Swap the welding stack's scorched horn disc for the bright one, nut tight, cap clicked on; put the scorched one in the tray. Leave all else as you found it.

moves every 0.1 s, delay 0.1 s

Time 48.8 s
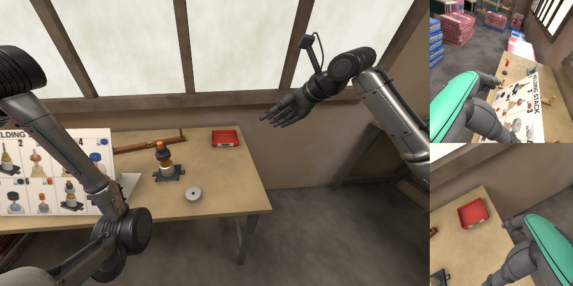C537 R543556356428568513553542573096t515488623i521606624m504606625r487607622l472604602e598562270 L394534314457559568585500553096t515512623i521394624m504394625r487393622l472396602e447590285

hold
Rm500498500
Ri498500500m500481499r500489501l500498501
Ri496500500m500456485r500458494l502476507
Ri495500500m502444462r502436467l506446496
Rm502458456r503448447l507438468
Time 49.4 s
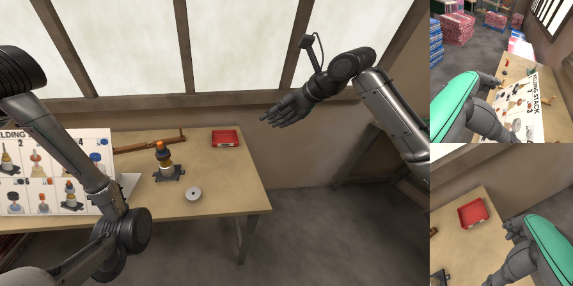C537 R543556356428568513553542573081t515488623i517606624m504562610r488564614l474578609e598562270 L394534314457559568585500553096t515512623i521394624m504394625r487393622l472396602e447590285

Ri498500500m502481468r502475456l504461454
Rl502488462
Rm500499494l500500484
Rm500500495r500501495l501501494
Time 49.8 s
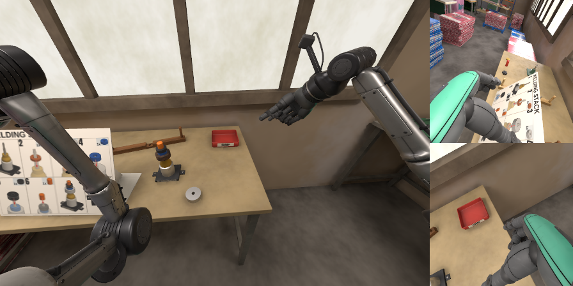C537 R543556356428568513553542573072t515488623i516605624m506543578r490539571l479539562e598562270 L394534314457559568585500553096t515512623i521394624m504394625r487393622l472396602e447590285

R500496499 L500496499e509496500
R500487499e491496501 L500489499e524485499
R500477499501500500500e485491501 L500479498501500500500e534473497
R499472498e482486501 L500473498e536466495
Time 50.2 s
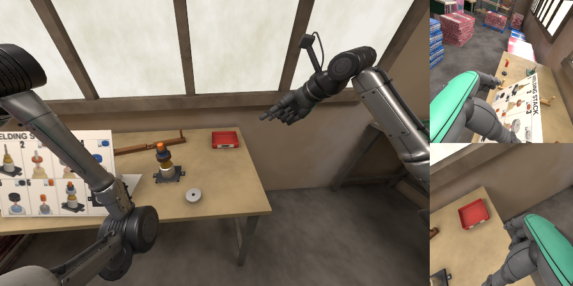C536 R543555357428568513553542574072t515488623i516605624m506543574r490540567l479539559e596564272 L394534315457559568585500553096t515512623i521394624m504394625r487393622l472396602e455588287

R499471499e484482500 L500472499e533464494
R500476500e485482500 L501476501e529466492
R500482501e486485498 L501481502e527471489
R500491501e486490496 L500489502e526476484
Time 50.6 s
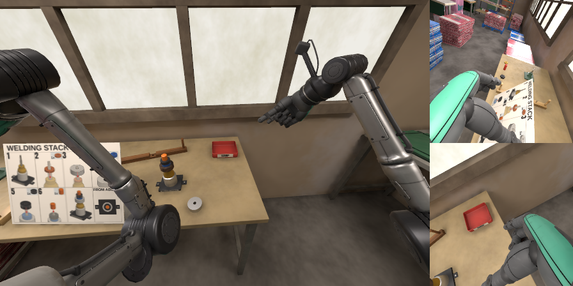C534 R544555361428568513553542574072t515488623i516605624m506543574r490540567l479539559e590568276 L395534319457559569585499553096t515512623i521394624m504394625r487393622l472396602e468585289

R500497501e489497498 L501496502499500500500e520486488
Le510495495
hold
R500499501500500500500
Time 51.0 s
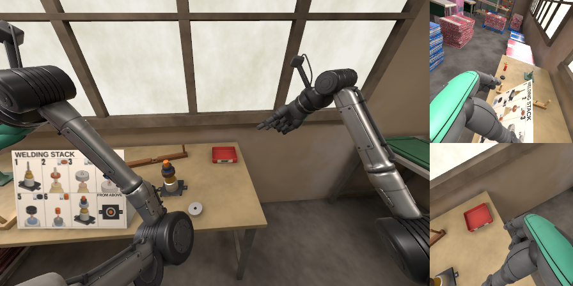C533 R544559362428568513553542574072t515488623i516605624m506543574r490540567l479539559e588571277 L395537321457560568585500553096t515512623i521394624m504394625r487393622l472396602e473585287

hold
hold
B501503507
B503510522
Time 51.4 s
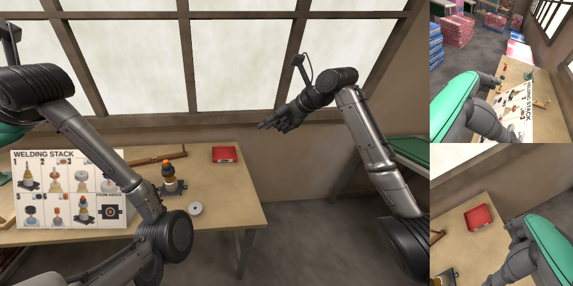C533 R544558362428568513553542574072t515488623i516605624m506543574r490540567l479539559e587571277 L395537321457560568585500553096t515512623i521394624m504394625r487393622l472396602e473584287

B504518539
B506524554
R494499502 B507529565
B508533573
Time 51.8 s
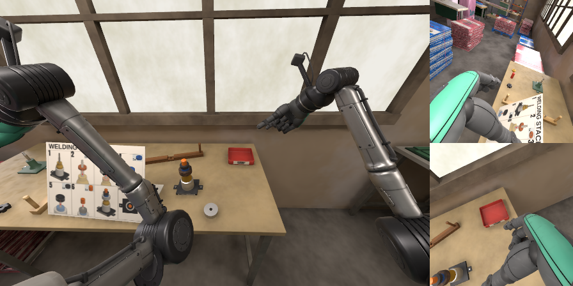C534 R544558362428568513553542574072t515488623i516605624m506543574r490540567l479539559e588571276 L395537321457560568584500554096t515512623i521394624m504394625r487393622l472396602e473584287

B507534575
L499499498 B507533573
B506530566
B506525556
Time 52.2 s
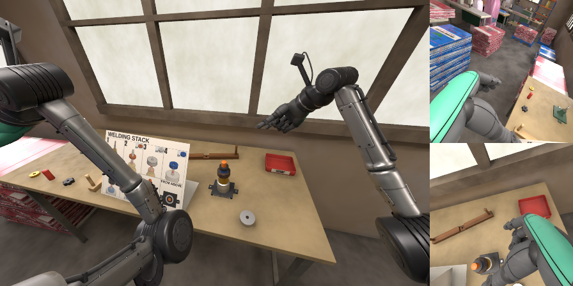C534 R544558362428568513553542574072t515488623i516605624m506543574r490540567l479539559e588570276 L395537321457560568585500553096t515512623i521394624m504394625r487393622l472396602e473584287

B505518541
B503511524
hold
hold
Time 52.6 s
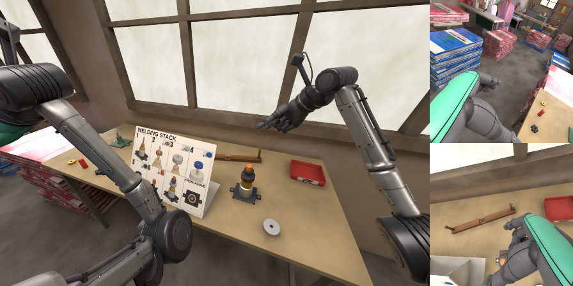C534 R544558362428568513553542573072t515488623i516605624m506543574r490540567l479539559e588570276 L395537321458560568585500553096t515512623i521394624m504394625r487393622l472396602e474584287

hold
hold
hold
hold
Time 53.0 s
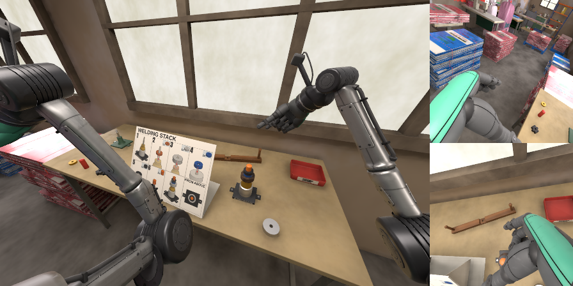C534 R544558362428568513553542574072t515488623i516605624m506543574r490540567l479539559e588571276 L395537321457560568585500553096t515512623i521394624m504394625r487393622l472396602e473584287

R502502501501502499500
R507507502504506496500e510503493
R512516504509510493500e520505485
R514524503514512490500e529507476
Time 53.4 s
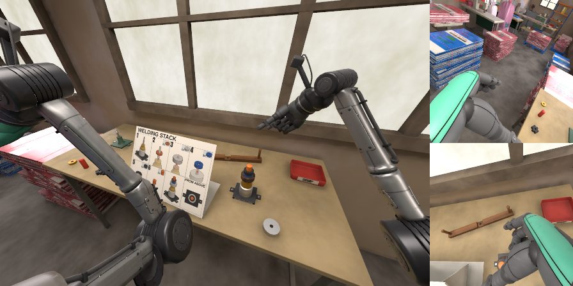C534 R546561364433570522560535572072t515488623i516605624m506543574r490540567l479539559e591571274 L395537321457560568585500553096t515512623i521394624m504394625r487393622l472396602e473584287

R512532499517511489500e534507468
R505538490518508489500e537505463
R496543480517502491500e536502460
R488545470514496495500e533499459
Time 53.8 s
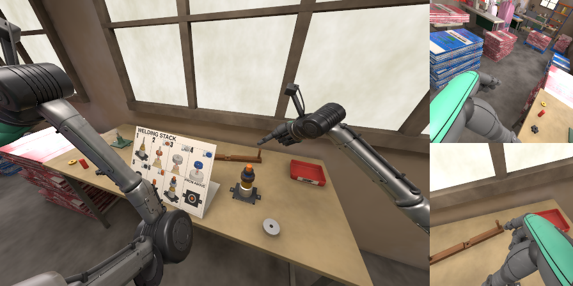C533 R549578360448571547571506570072t515488623i516605624m506543574r490540567l479539559e605574260 L395537321457560568585500553096t515512623i521394624m504394625r487393622l472396602e473584287

R484541465510493498500e528496463
R484533467506493501500e521495471
R488522476503494501500e513496481
R494511488
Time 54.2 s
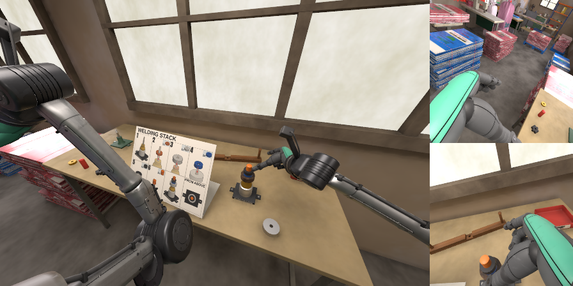C533 R543589350444567549565500576072t515488623i516605624m506543574r490540567l479539559e614572248 L395537321457560568585500553096t515512623i521394624m504394625r487393622l472396602e473584287

hold
hold
hold
hold
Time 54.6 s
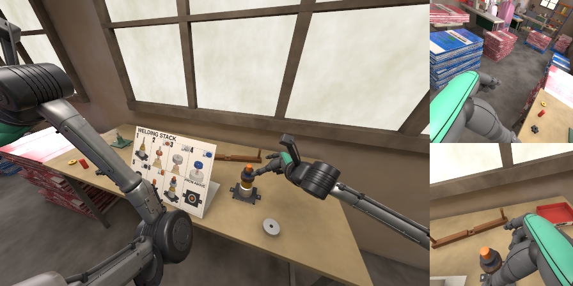C533 R543590349443567548564500577072t515488623i516605624m506543574r490540567l479539559e614572248 L395537321457560568585500553096t515512623i521394624m504394625r487393622l472396602e473584287

hold
hold
R500499500
R499498500
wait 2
R500500500
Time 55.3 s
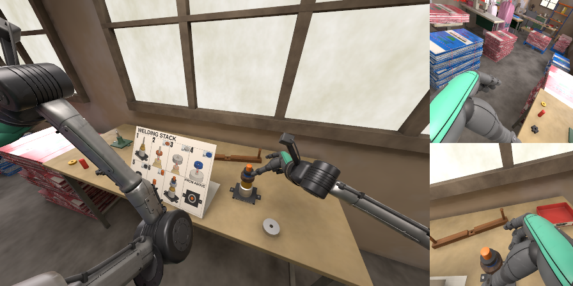C533 R543590349443567548564500577072t515488623i516605624m506543574r490540567l479539559e614572248 L395537321457560568585500553096t515512623i521394624m504394625r487393622l472396602e473584287

hold
R499503503t500504501i500496501
R494511509t500510501i500491501
R489518516t500511501i500489501
R487522519t500513500i500487500
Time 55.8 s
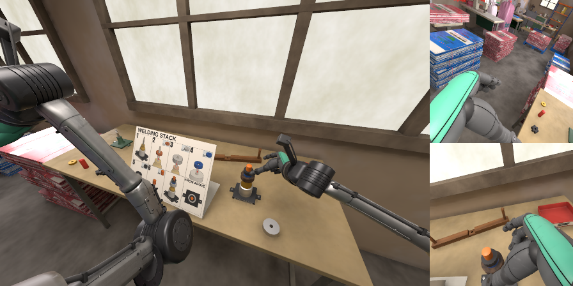C533 R540595353443567548564500577056t515498624i516595625m506543574r490540567l479539559e611575250 L395537321457560568585500553096t515512623i521394624m504394625r487393622l472396602e473584287

R488521519500501500500t500512500i500487500
R490517515t500513500i500487500
R493512510t500514500i500487500
R497506504t500513500i500487500
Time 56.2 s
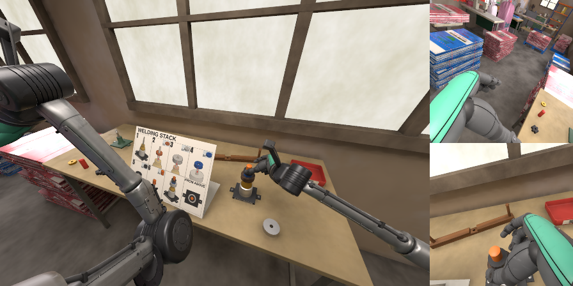C534 R537601358443567548565500576035t515512624i516580625m506543574r490540567l479539559e606579254 L395537321457560568585500553096t515512623i521394624m504394625r487393622l472396602e473584287

Rt500510500i500488500
R500499500t500509500i500489500
Rt500508500i500489500
Rt500509500i500489500
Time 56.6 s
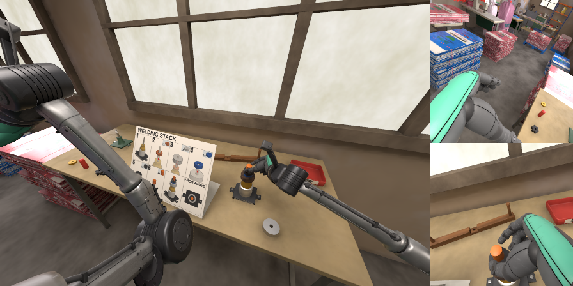C533 R536601359443567548565500576014t515525624i516564625m506543574r490540567l479539559e605579255 L395537321457560568585500553096t515512623i521394624m504394625r487393622l472396602e473584287

Rt500510500i500493500
Rt500499500i500495500
Rt500504499i500496499
Rt501510497i502489496m500500498r500500497l500500498
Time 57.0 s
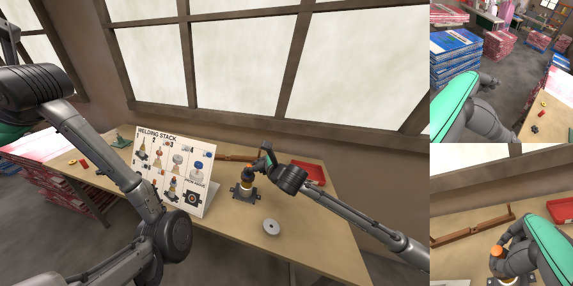C533 R536601359444567548565500576011t515526625i516560626m506543574r490540567l479539559e605579255 L395537321457560568585500553096t515512623i521394624m504394625r487393622l472396602e473584287

Rt502518495i503485494m500500497
R500498500t502518494i503485494m500500497r500500497l501500497
R500496500t501519494i502484494m500500497r500500497
R501494500m500500497r500500497l501501498
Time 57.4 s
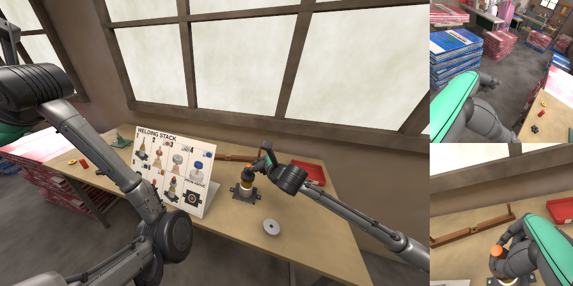C534 R536601359444567548565500576009t515528624i516559625m506543571r490540563l479539556e605579255 L395537321457560568585500553096t515512623i521394624m504394625r487393622l472396602e473584287

R501490500t502518495m500500497r500500497l500500498e503494502
R501482499m500500497r500500497l500500498e504491504
R505479496500501500500
R514490491500504500500t502517496i502486495m500500497r500501497l500501498
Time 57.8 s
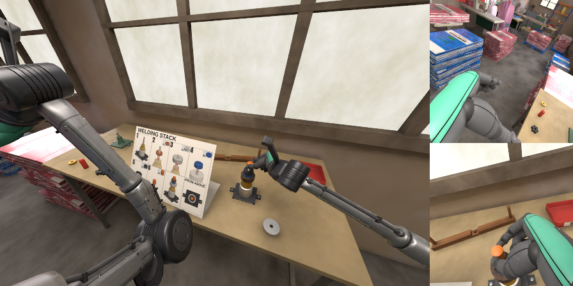C533 R538595358444567549566500575009t515528624i516559625m506544567r490540560l479540554e607577256 L395537321457560568585500553096t515512623i521394624m504394625r487393622l472396602e473584287

R525503486500506500500t502511497i502491497m500500497l500501498
R531519481500506500500t502509498i501492498r500501498
R533529480500505500500i501493498m500501498r500501499l500501499
R531538481500504501500
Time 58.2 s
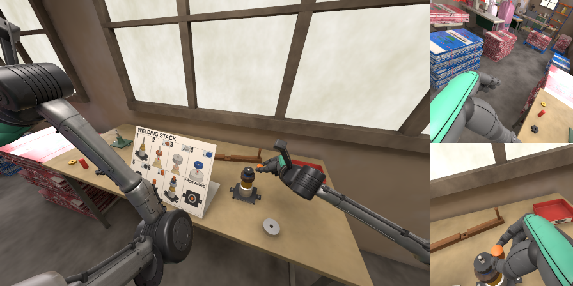C533 R550602351448567553571500570009t516528624i516560626m506544564r490541557l478541552e613576246 L395537321457560568585500553096t515512623i521394624m504394625r487393622l472396602e473584287

R527542484500504501500r500502499e511500474
R522546487500503500500
R517547490500503500500
R513548493499503500500t500509498i501491497
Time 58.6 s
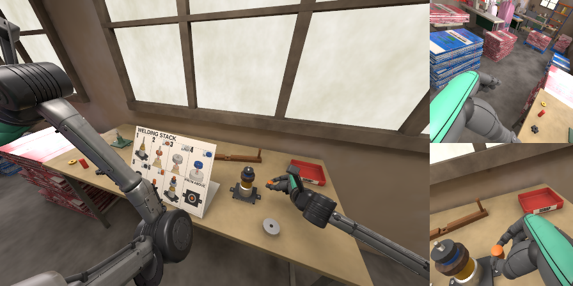C534 R558618346450567555574500567010t516528624i516560626m506545564r490542557l478542552e615578237 L395536321457560568585500553096t515512623i521394624m504394625r487393622l472396602e473584287

R509546494500503500500t500511497i502489496
R506540496500502500500t500508498i501492497e492513495
R503534497500502500500e492511498
R502525499
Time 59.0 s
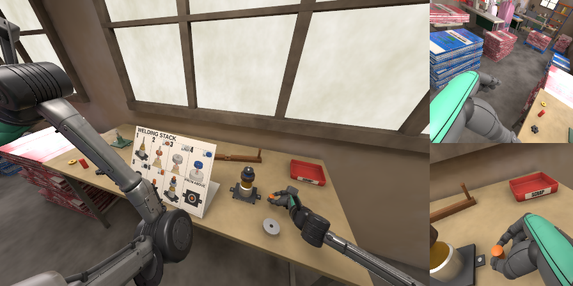C533 R561636345452567557576500565010t515527624i516560625m506545564r490542557l478542552e612583234 L395537321457560568585500553096t515512623i521394624m504394625r487393622l472396602e473584287

R501518499
R501509500
hold
Rt500511498i501491498
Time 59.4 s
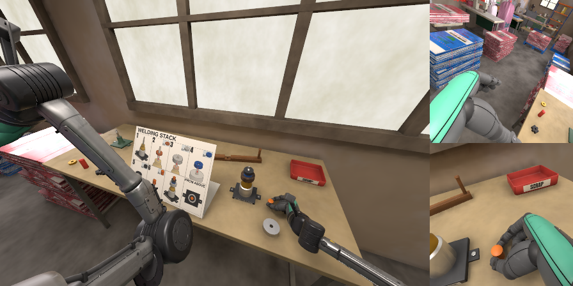C533 R561639345452567557576500565010t516527624i516559625m506545564r490542557l478542552e611585234 L395537321457560568585500553096t515512623i521394624m504394625r487393622l472396602e473584287

Rt500513497i502490497
Rt500512497
Rt500505499i501496499
Rt500499500i499501500
R500502500t500498500i499502500
Rt500498500i499502500
Rt500498500i500502500
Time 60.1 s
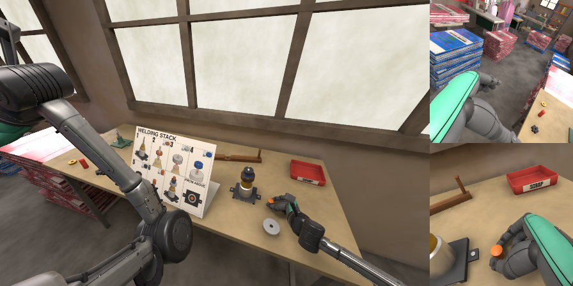C534 R561640345452567557576500565013t516525625i516561625m506545564r490542557l478542552e611585234 L395537321457560568585500553096t515512623i521394624m504394625r487393622l472396602e473584287

R500498500t500496500i500505500m500500501
R504491495t500491500i500513500m500499505r500499504l501498503
R510480489t499487500i499517500m500499504l500499503
R511467487498498498500t499484500i499520500m500498505l500498506
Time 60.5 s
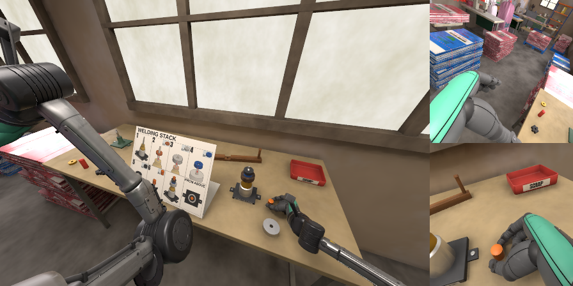C534 R563637343452567557576500564026t516517625i515573625m506544567r490541560l479540554e613583232 L395537321457560568585500553096t515512623i521394624m504394625r487393622l472396602e473584287

R507457490495495495500t500482500i500519500m500500506r500498504l500499504
R500449498492491493500t500482500i500518500m500500506r500498504l501499504
R493447504490489491500t500482499i500515500e512469517
R486447510490487489500t500487498i500515498r500500502
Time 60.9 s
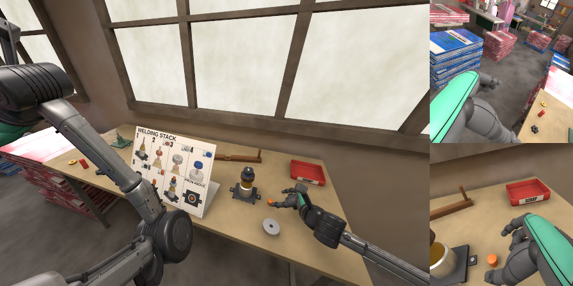C533 R564621341453574548571500570056t515497625i515594626m506543573r491540564l479539558e620571234 L395537321457560568585500553096t515512623i521394624m504394625r487393622l472396602e473584287

R479449514489487487500l500500501
R473453518489486486500r500501501
R468457522489485485500r500501501
R464464524490484484500
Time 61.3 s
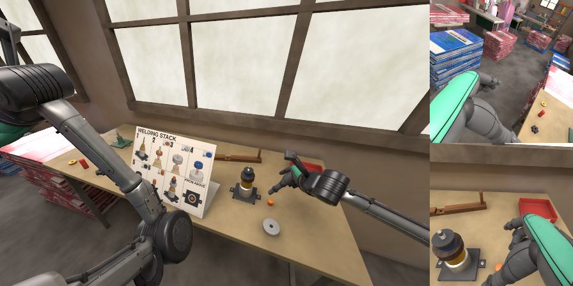C533 R556602346460587528558500582072t515488623i515606624m506543574r491540565l479539560e615567250 L395537321457560568585500553096t515512623i521394624m504394625r487393622l472396602e473584287

R461469525490483482500e466487558
R462477524491483481500e464483553
R466484522493484481500
R474493517495486483500
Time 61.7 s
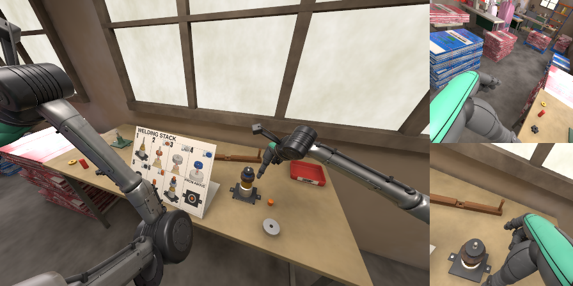C534 R541592355478597508537500593072t515488623i515606624m506543574r491541566l479539560e601562271 L395537321457560568585500553096t515512623i521394624m504394625r487393622l472396602e473584287

R482498511496488485500
R490500507497490488500
R494502504498493491500
R497502502499496495500
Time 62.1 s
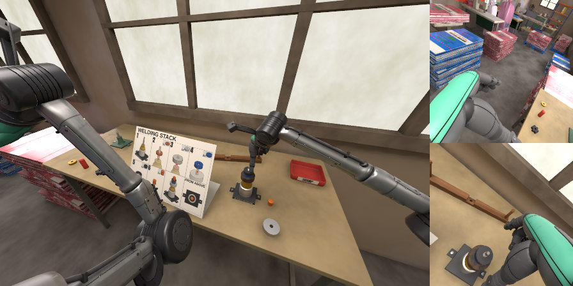C533 R535591359497600500522500598072t515488623i515606624m506543574r491541566l479539560e594558278 L395537321457560568585500553096t515512623i521394624m504394625r487393622l472396602e473584287

R498501500500498498500
R500499500
hold
hold
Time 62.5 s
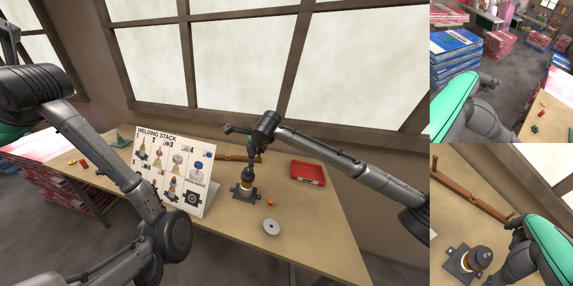C533 R535591359500600500519500598072t515488623i515606624m506543574r491541566l479539560e593558279 L395537321457560568585500553096t515512623i521394624m504394625r487393622l472396602e473584287

R500510503
R499521505
R497530508
R497531510
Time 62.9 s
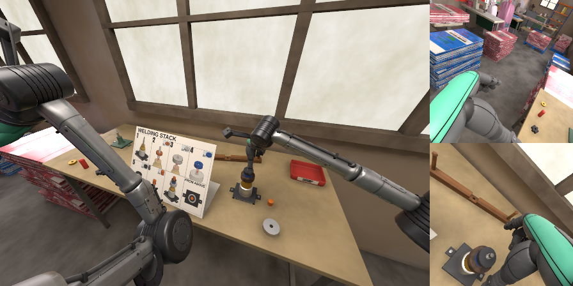C533 R534598361500600500519500598072t515488623i515606624m506543574r491541566l479539560e592561278 L395537321457560568585500553096t515512623i521394624m504394625r487393622l472396602e473584287

R498526511
R500519511e494503502
R504509511
R510503511
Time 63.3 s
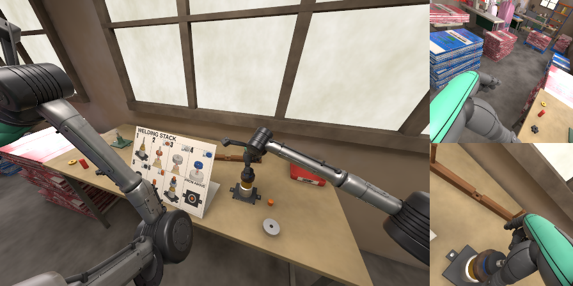C533 R535607366500600500519500598072t515488623i515606624m506543574r491541566l479539560e589563279 L395537321457560568585500553096t515512623i521394624m504394625r487393622l472396602e473584287

R520499512
R527499516
R521499526t497505502
R506499533t497510504
